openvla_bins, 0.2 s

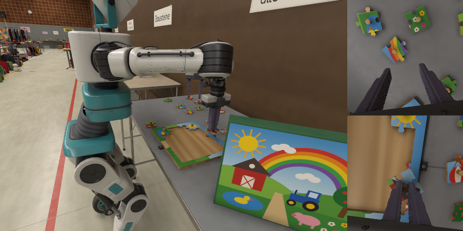R 189 57 832, -3 92 40, 92 -14 37, 12. L 135 -126 1124, -4 91 40, 100 7 -6, 58. Base. Camera 458, 4 -92 -40

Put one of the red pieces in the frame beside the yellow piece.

96 117 152 126 162 144 0 128 128 128 128 128 128 117 128 128 128
